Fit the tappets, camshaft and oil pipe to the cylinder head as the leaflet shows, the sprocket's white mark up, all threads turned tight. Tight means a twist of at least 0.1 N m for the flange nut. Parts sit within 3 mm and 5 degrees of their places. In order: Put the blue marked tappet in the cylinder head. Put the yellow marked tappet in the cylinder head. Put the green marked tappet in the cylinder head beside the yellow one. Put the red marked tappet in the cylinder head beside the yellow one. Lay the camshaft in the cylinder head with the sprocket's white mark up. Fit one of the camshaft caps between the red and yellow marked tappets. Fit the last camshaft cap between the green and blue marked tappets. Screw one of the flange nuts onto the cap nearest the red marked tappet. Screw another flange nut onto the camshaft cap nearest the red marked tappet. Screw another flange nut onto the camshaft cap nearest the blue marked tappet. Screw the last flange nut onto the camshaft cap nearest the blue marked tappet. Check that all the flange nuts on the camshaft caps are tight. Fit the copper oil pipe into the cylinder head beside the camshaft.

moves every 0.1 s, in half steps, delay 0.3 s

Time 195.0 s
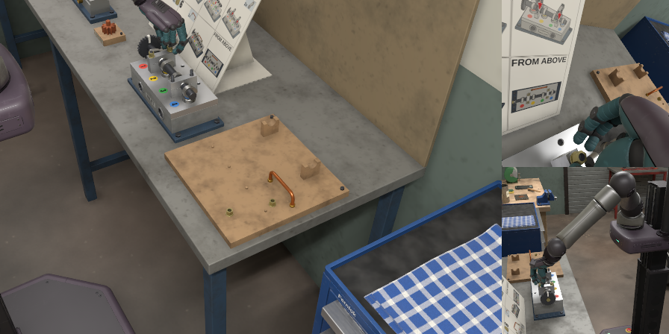C543 R449715590500600500595500470020t515529624i524564625m506564625r490540566l479539560e366605562

R494496496503348501500e663440414
R494496496503356501500
R495496498503364501500e654480414
R497494499504368500500e614504446
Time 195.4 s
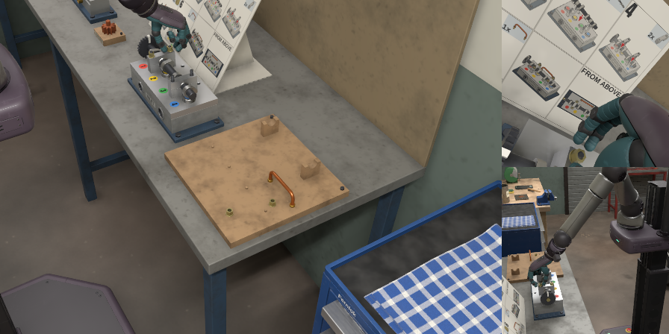C543 R449716590500600498586501550019t515530624i524564625m506564625r490540566l479539560e377593554

R498494496503370501500
R497498495501364502500
R497500490499356503500
R499500489497348504500
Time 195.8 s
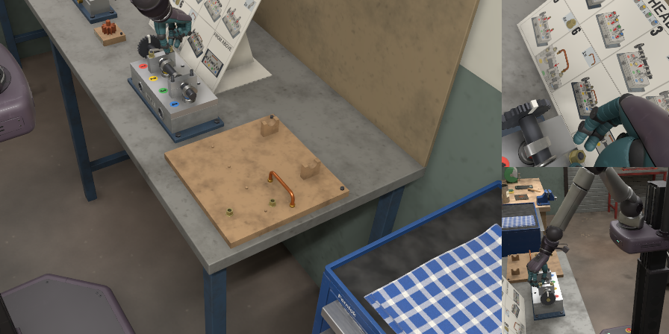C543 R449715590501600499540500592019t515530624i524564625m506564625r490540566l479539560e400588542

R500500487496344502500
R503500487496342502500
R503500487498340501500
R504500489498340501500
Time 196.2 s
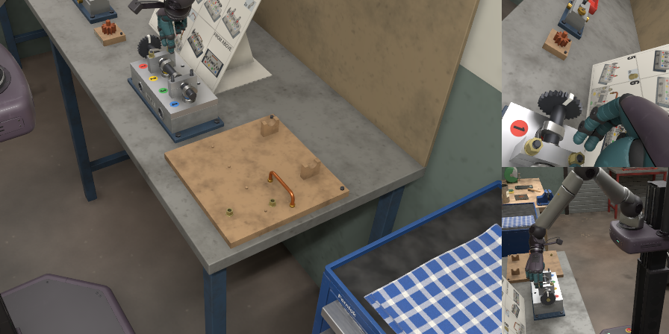C543 R448715591501600501458499591021t515528624i524564625m506564625r490540566l479539560e409595542

R503498492498342501500
R502498495498342501500
R502498495497348499500e468580561
R503498496498384501500
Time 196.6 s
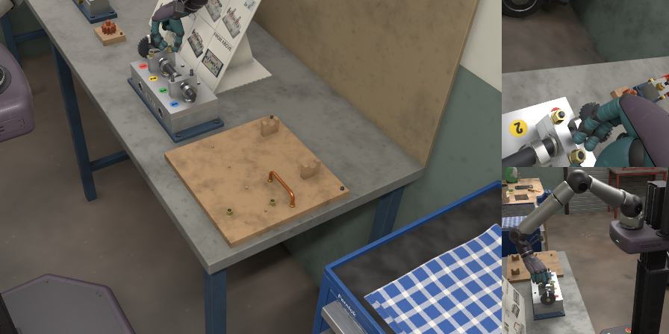C543 R448715590501600501405500530020t515529624i524564625m506564625r490540566l479539560e416608547

R501496497498428501500
hold
Rt500505500i499496500m500496500
hold
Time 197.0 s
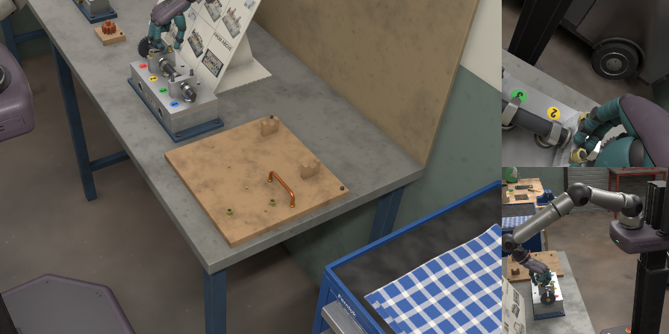C543 R448715590500600501409500458020t515529624i524564625m506564625r490540566l479539560e413620556

Rt500505500i500496500m500495500
Rt500504500i500496500m500495500
Rt500504500i500496500m500495500
Rt500499500i500496500m499500500
